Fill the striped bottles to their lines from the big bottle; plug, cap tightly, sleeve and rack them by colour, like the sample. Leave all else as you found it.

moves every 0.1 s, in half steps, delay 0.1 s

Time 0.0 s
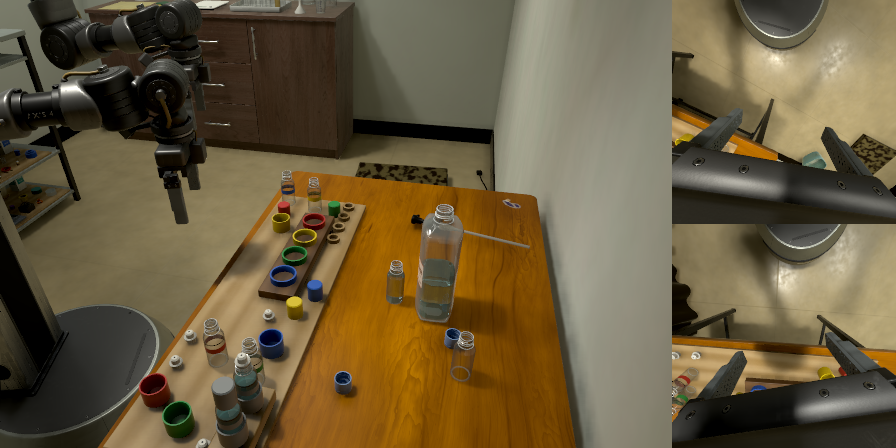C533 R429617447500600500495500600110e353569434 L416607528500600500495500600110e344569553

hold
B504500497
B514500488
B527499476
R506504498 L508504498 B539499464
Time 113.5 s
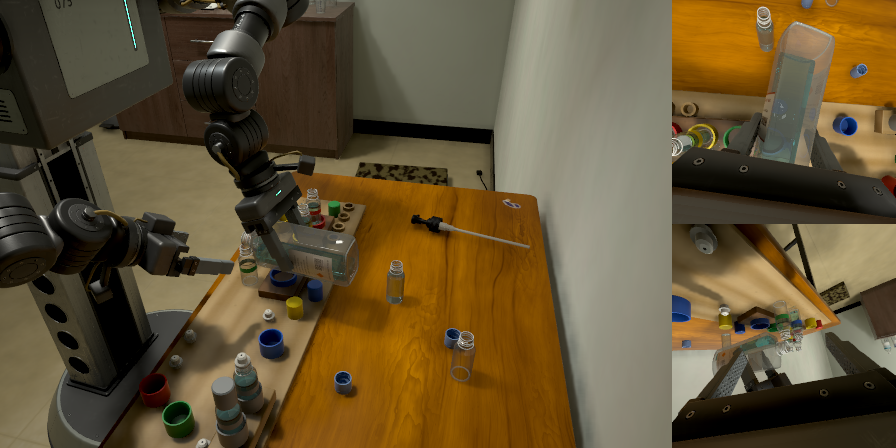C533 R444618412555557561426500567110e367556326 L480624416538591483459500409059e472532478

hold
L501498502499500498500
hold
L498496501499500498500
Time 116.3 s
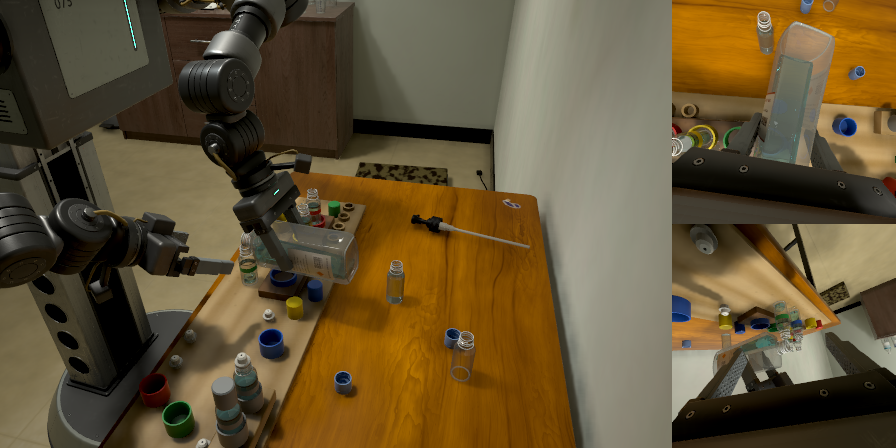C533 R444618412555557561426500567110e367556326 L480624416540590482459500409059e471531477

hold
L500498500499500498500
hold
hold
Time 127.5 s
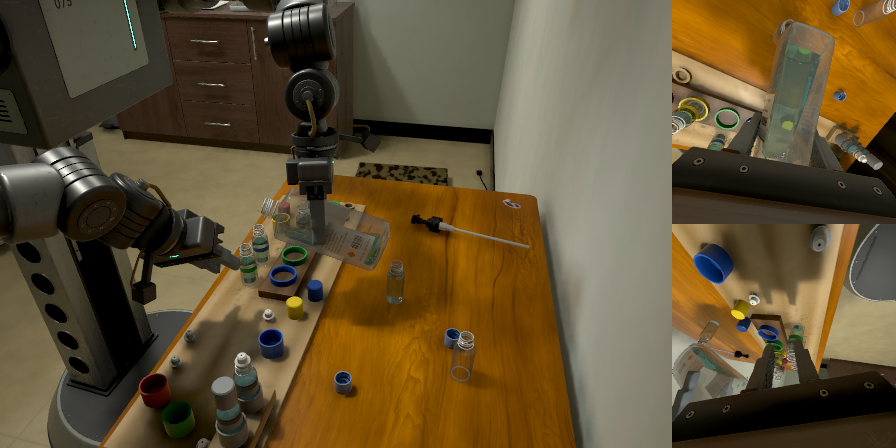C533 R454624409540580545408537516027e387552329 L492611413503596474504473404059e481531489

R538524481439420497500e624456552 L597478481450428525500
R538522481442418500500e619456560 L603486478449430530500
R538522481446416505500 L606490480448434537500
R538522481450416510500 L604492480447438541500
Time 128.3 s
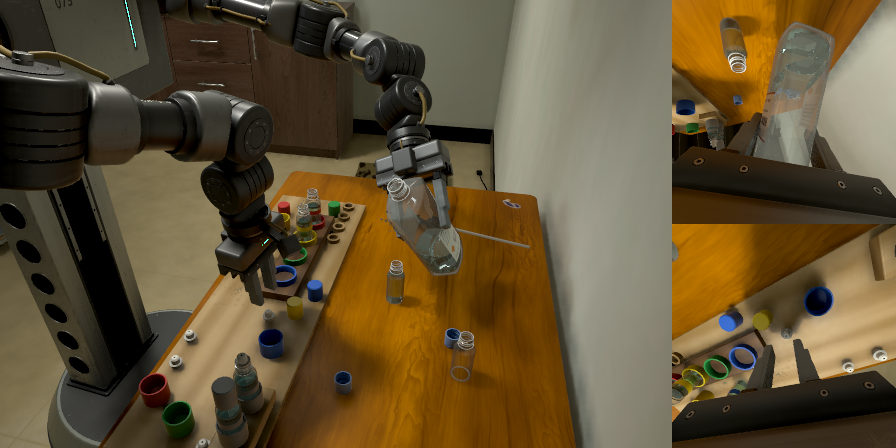C533 R468633402504600506457507410027e429539352 L531607406509560421589459479059e490556512

R501506497491480505500 L530552489453466552500
R499502498 L514558491460474547500
L504552492470482535500
L499542496479490523500
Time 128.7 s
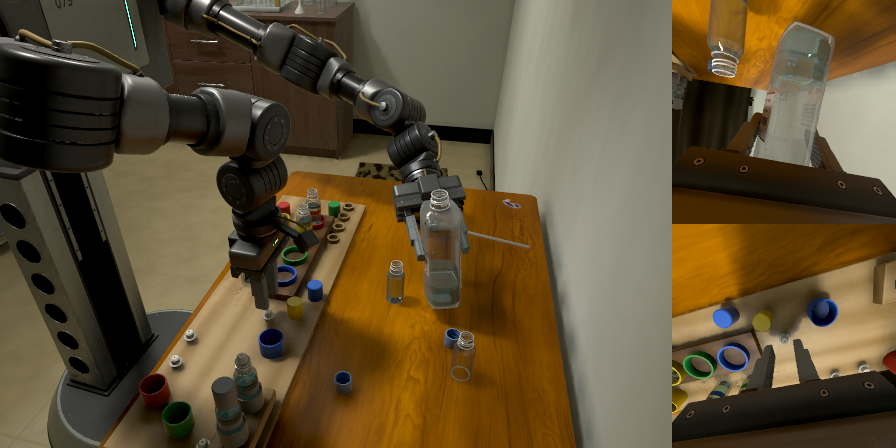C533 R468634401500600500470500405027e435538358 L538617404511537408599491508059e484572510

L497526499490494512500
L498514501
L497506499
hold
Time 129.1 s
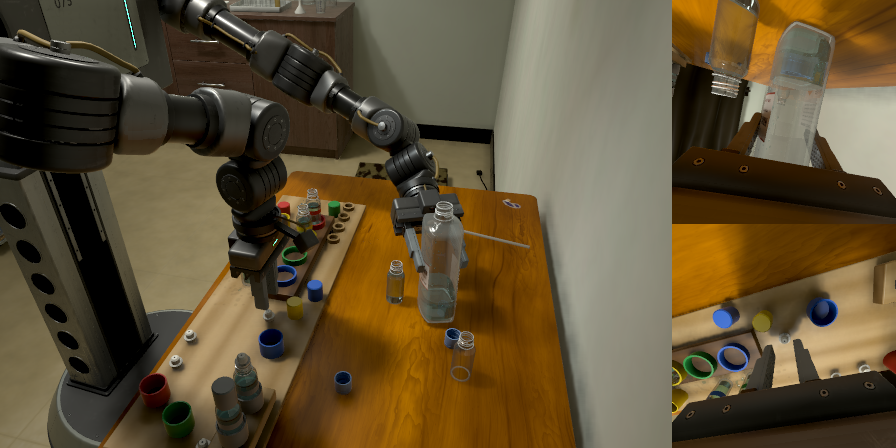C533 R468634401500600500469500405027e435538358 L538622404512531406599500513059e481576506

hold
hold
hold
R500508500 L498506501500500500531
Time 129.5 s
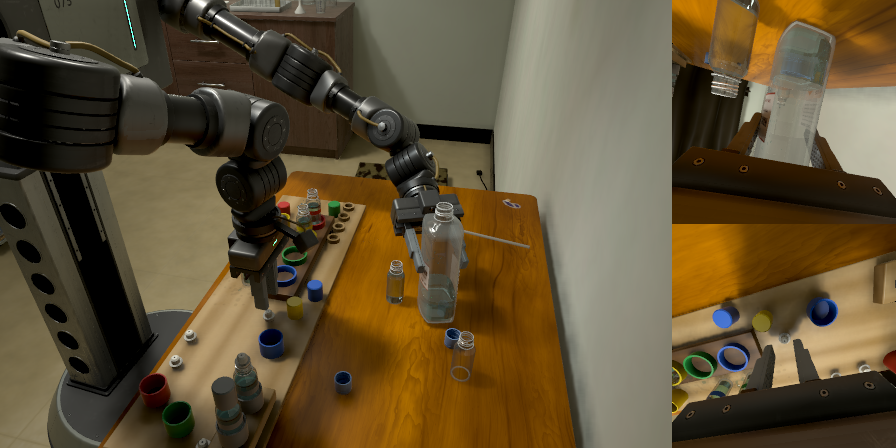C533 R468634401500600501469500405027e435538358 L538622404512532406599500513059e481576505

R500518500e504504505
R497530499 Le501502502
R497534499
R498530501
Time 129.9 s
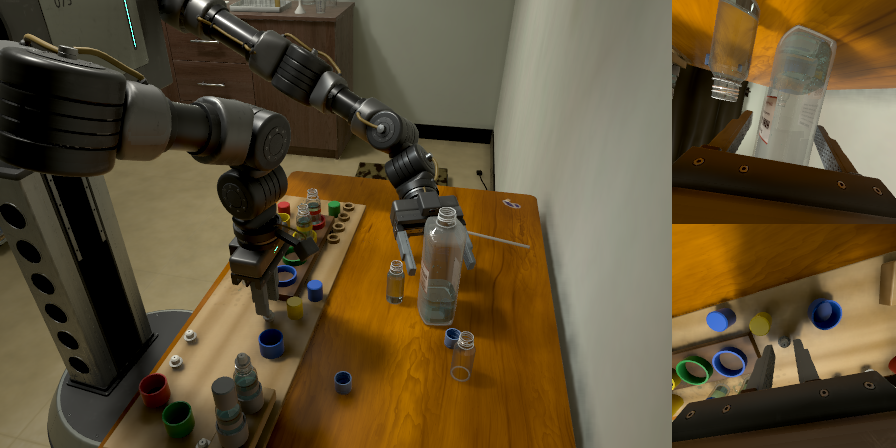C533 R468638401500600501469500405027e435539359 L537623404512532406599500513090e480576505

R500518500
R500508500
hold
hold
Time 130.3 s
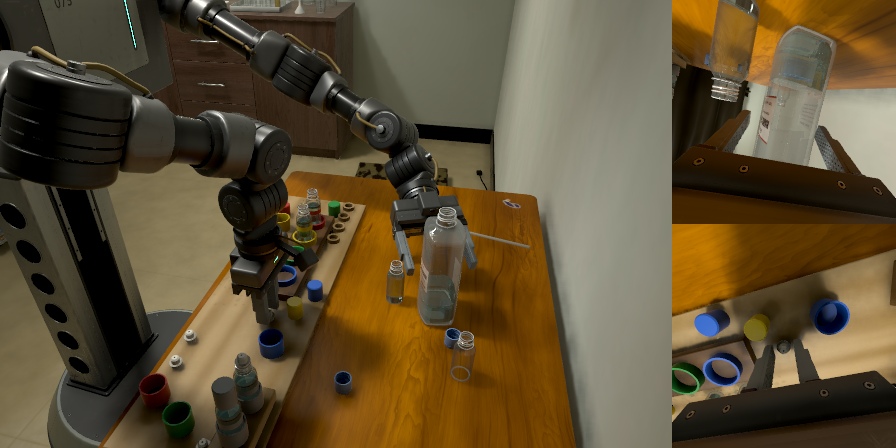C533 R468642401500600500469500405027e435542359 L538622404512532406599500513090e480576505

R500500500500500500480
hold
hold
hold
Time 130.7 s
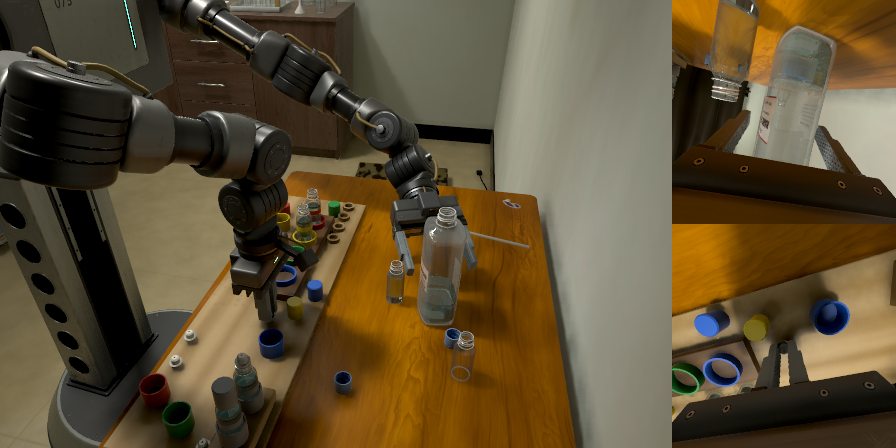C533 R468642401500600500469500405012e435543359 L538622404512532406599500513090e480576505

hold
hold
L498498507
L496496518
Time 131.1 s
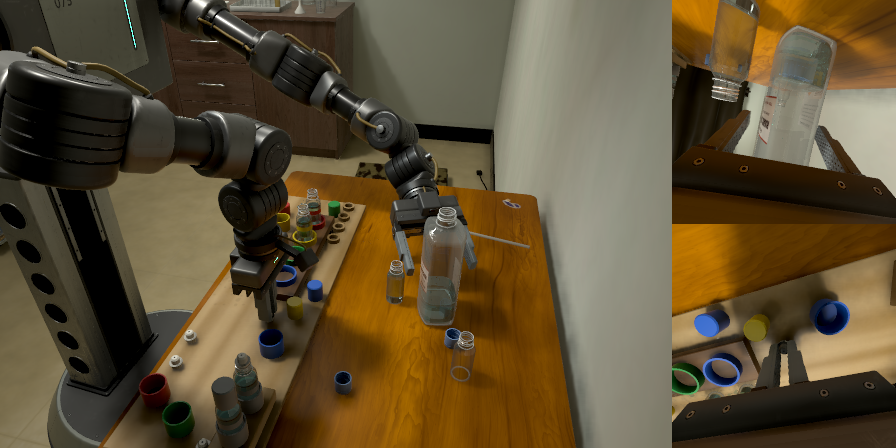C533 R468642401500600500469500405011e435543359 L537622404512532406599500513090e480576505

L495492538
L494486558
L493486560
L493488550
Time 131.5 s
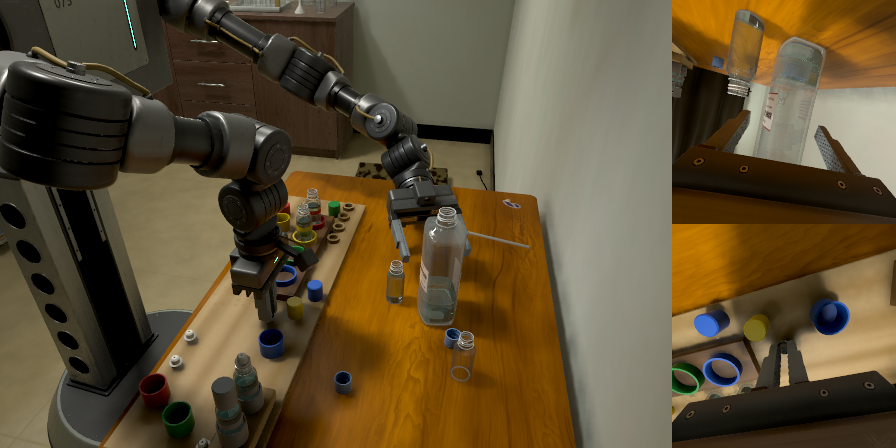C533 R468642401500600501469500405011e435543359 L537621411512532406599500513090e483581518

R501494504 L496492529
R501484508 L498496511
R507468523
R512450543
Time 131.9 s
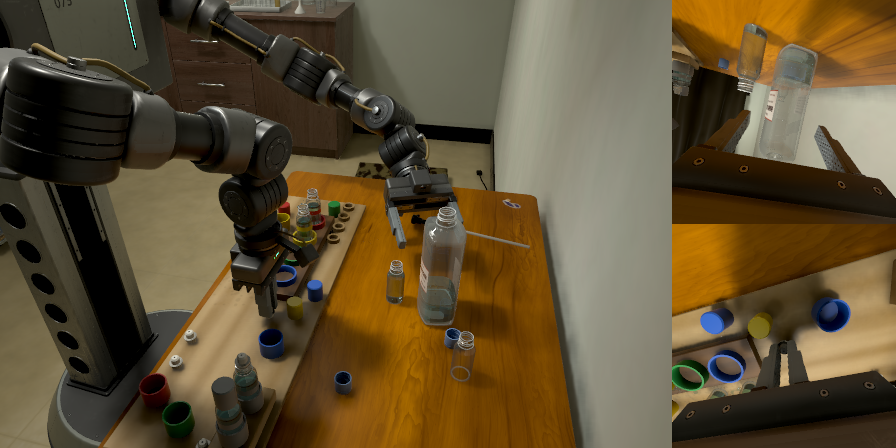C533 R468640402500600501469501405011e436542360 L536619418512532406599500513090e484583527

R517436562
R520430576
R522428581e538440562
R522430581e536428572
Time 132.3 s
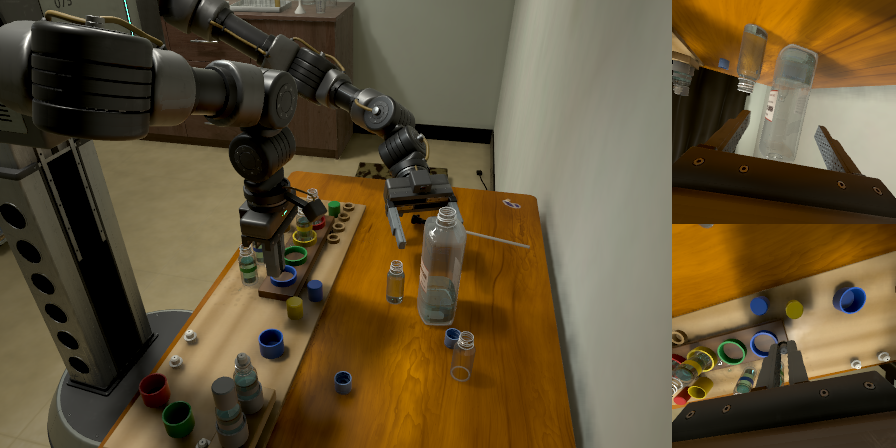C533 R472627415500600500469500405011e441535367 L536619418512532406599500513090e484583527

R523430583
R521432584e526440574
R524440587500502500500e525440583
R524456592e525458589
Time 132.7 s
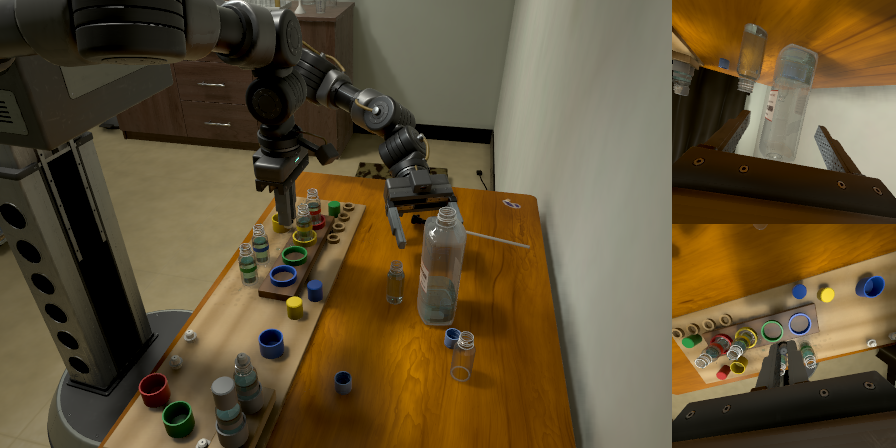C533 R476613432500600500469500405011e447522381 L536619418512532406599500513090e484584528

R526476597e524480592
R529488605
R527498601
R524506593
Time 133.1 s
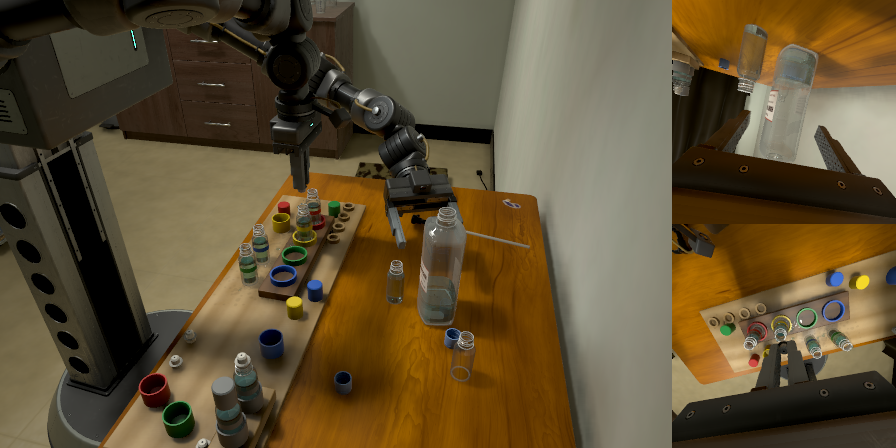C533 R482609452500600500468500405011e452516400 L536619418512532406599500513090e484584527

R519510572
R513512546
R506510521
hold
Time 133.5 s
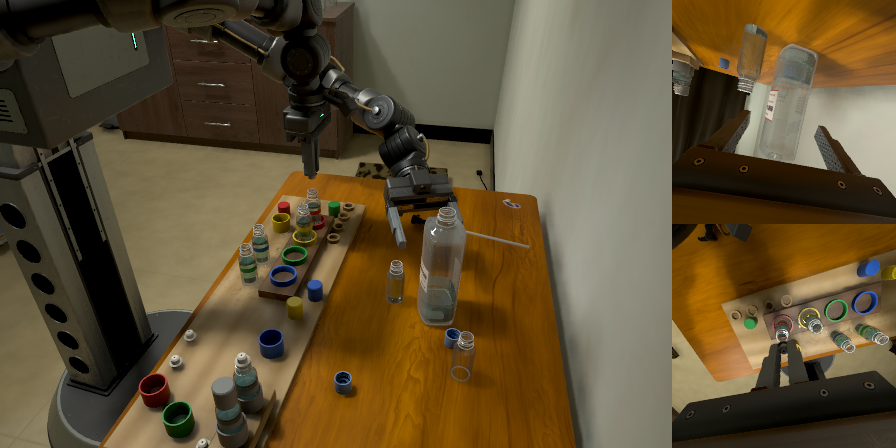C533 R485611465500600500469500405011e455519416 L536619418512532406599500513090e484584527

R500502500
hold
hold
hold
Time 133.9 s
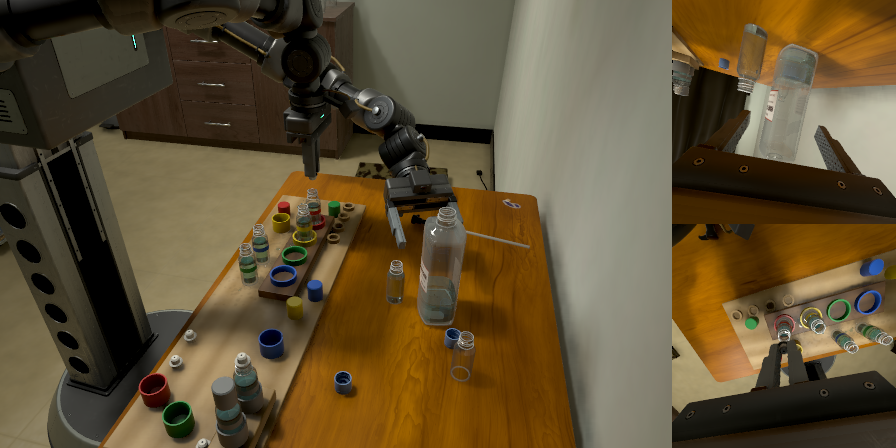C533 R485611465500600500468500405011e455520416 L536619418512532406599500513090e484584527

R498508501
R498516501
R496526501
R499532503
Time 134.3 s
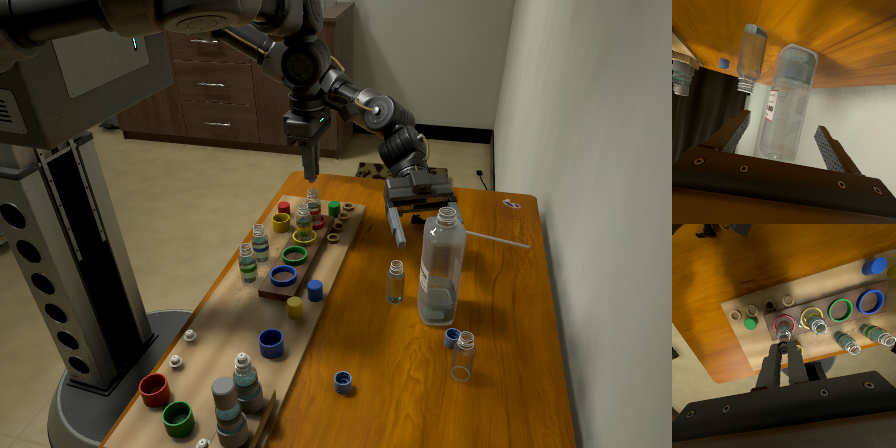C533 R485613465500600500468500405011e455521417 L536619418512532406599500513090e484584527

R499532503
R498528501
R497520499
R498512501
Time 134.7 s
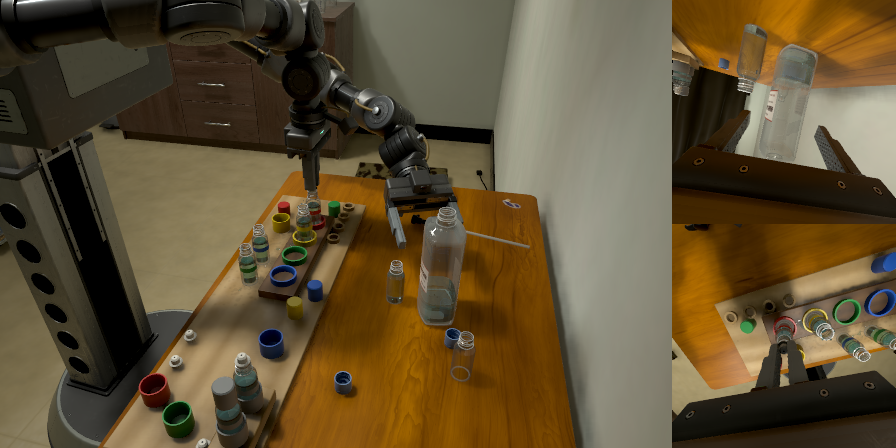C533 R485619466500600500468500405011e456525417 L536619418512532406599500513090e484584527

R500506500
hold
hold
hold
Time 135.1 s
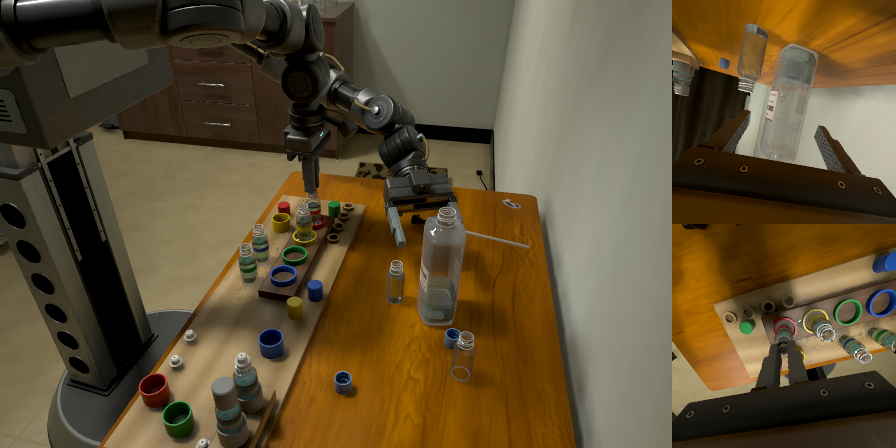C533 R485620466500600500468500405011e456526417 L536619418512532406599500513090e484584527

hold
hold
hold
hold
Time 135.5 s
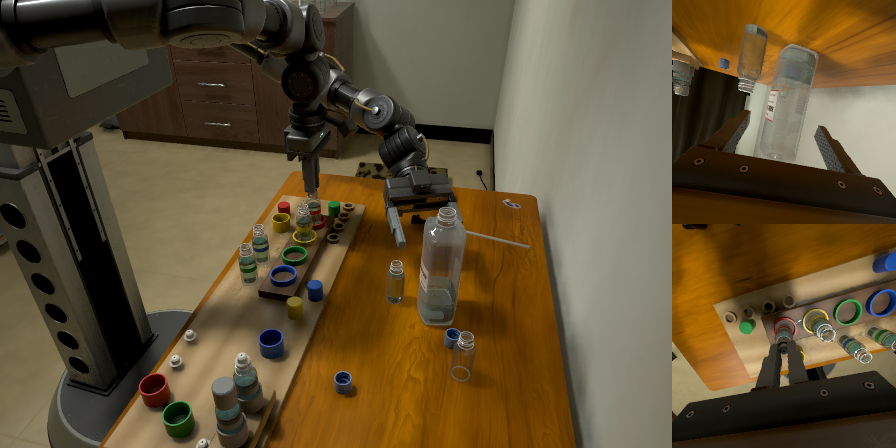C533 R485620466500600500468500405011e456526417 L536619418512532406599500513090e484584527

hold
hold
hold
hold
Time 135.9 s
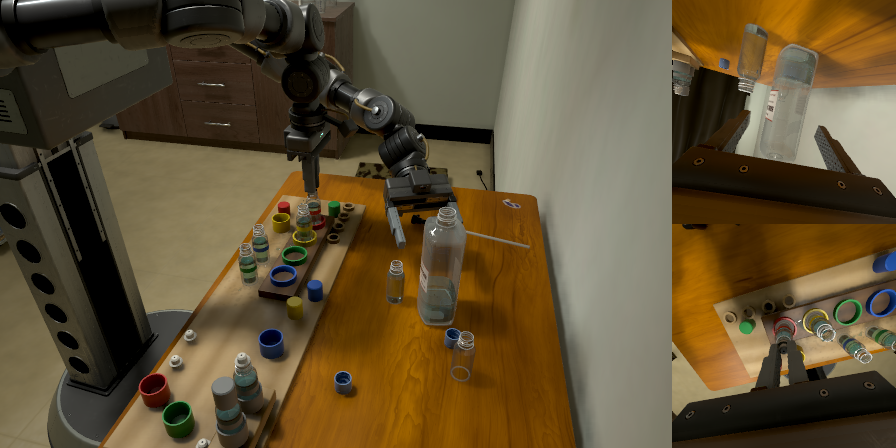C533 R485620466500600500468500405011e456526417 L536619418512532406599500513090e484584527

hold
R500504500501500502516
hold
hold
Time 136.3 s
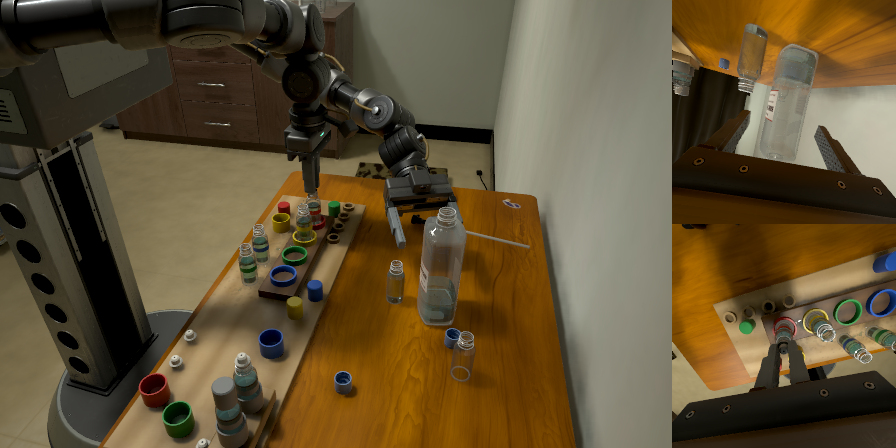C533 R485620466499600500468500405021e456526417 L536619418512532406599500513090e484584527

hold
R498492501
R499480498
R495464491
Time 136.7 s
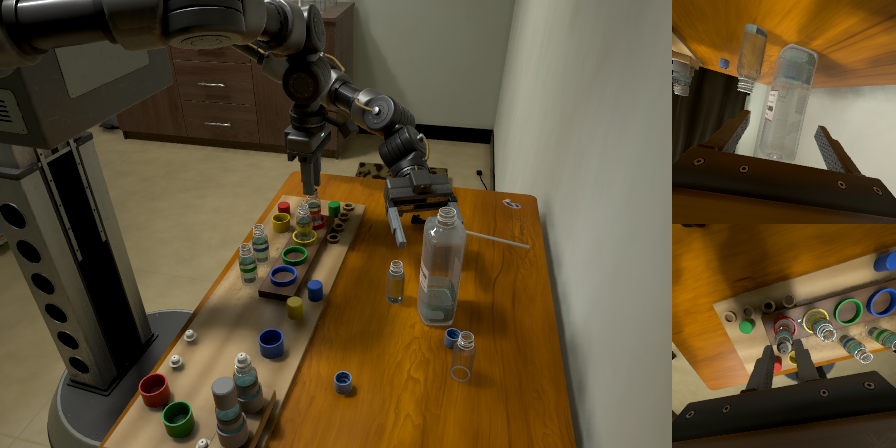C533 R485620466499600500469500405027e456526417 L536619418512532406599500513090e484584527

R487448477
R473448457
R458462433
R447482415e481476405
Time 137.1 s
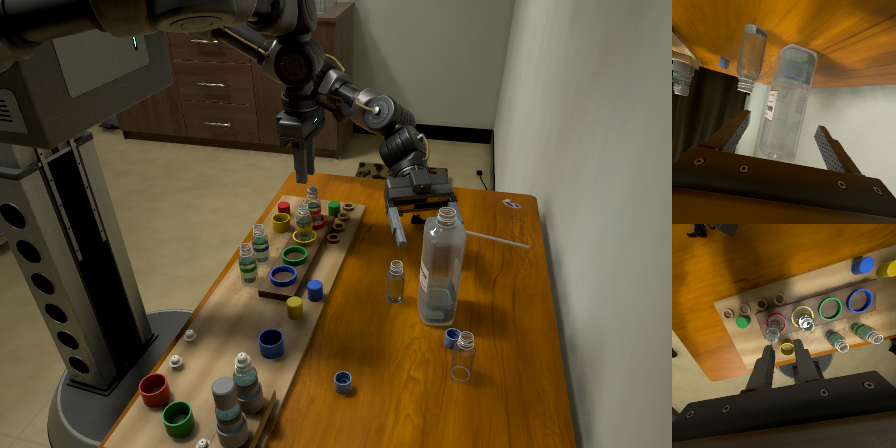C533 R481611460500600500469500405027e455520411 L536619418512532406599500513090e484584527

R441494405500500500500e475482400
R439500401
R437500402
R440500403
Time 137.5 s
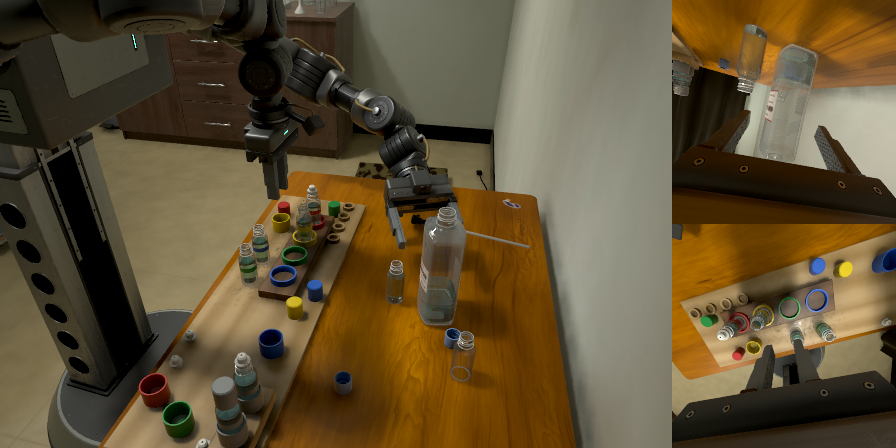C533 R469609441500600501468501405027e450516391 L536619418512532406599500513090e484584527

R440500403
R440504403
R441510405e445502412
R443524410e446512418
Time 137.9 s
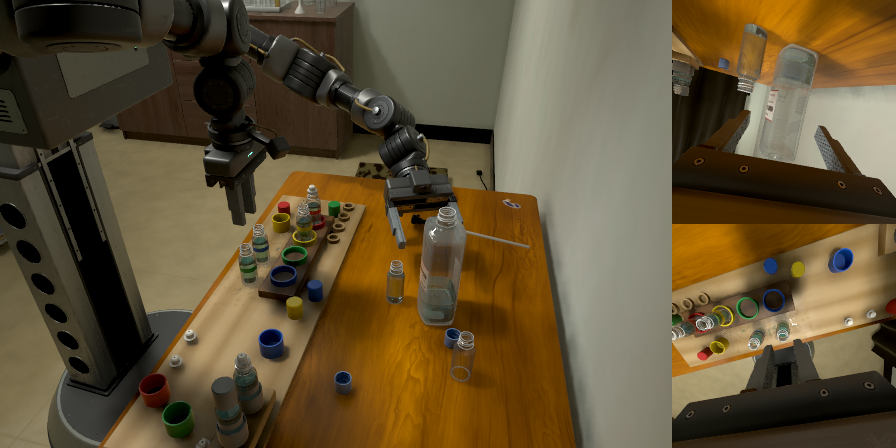C533 R457610421500600501468501405027e441516371 L536619418512532406599500513090e484584527

R447542417e448528425
R449560421
R452570424
R455572427
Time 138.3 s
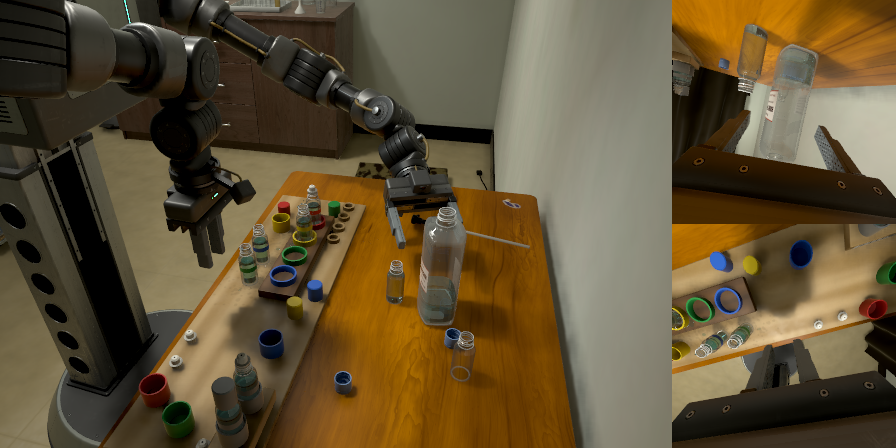C533 R447619405500600501469501405027e430521355 L536619418512532406599500513090e484584528

R458570433
R464560445
R476546464
R489528481
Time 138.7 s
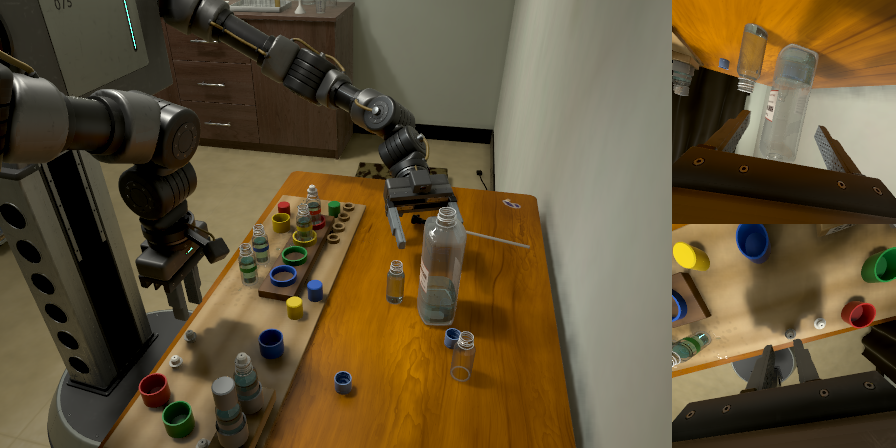C533 R439632392500600501468501405027e419533344 L536619417512532406599500513090e484584528

hold
hold
hold
hold
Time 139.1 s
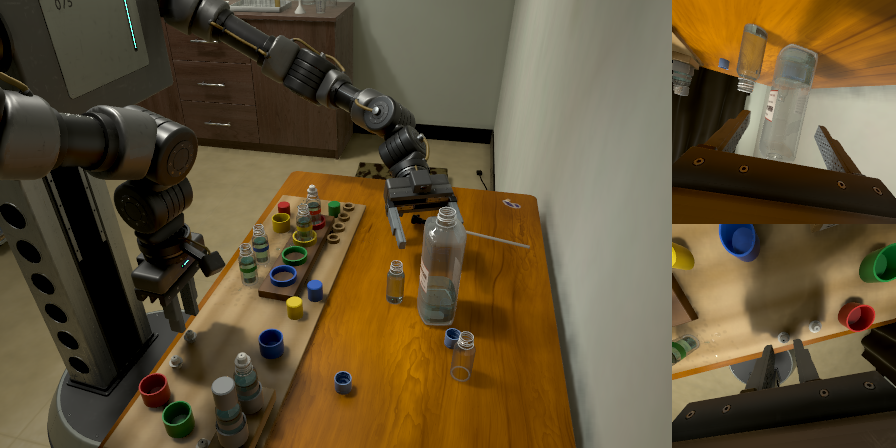C533 R438635391500600500468500405027e417536342 L536619418512532406599500513090e484584528

hold
R500508500
R500516500
R500528500e506514504
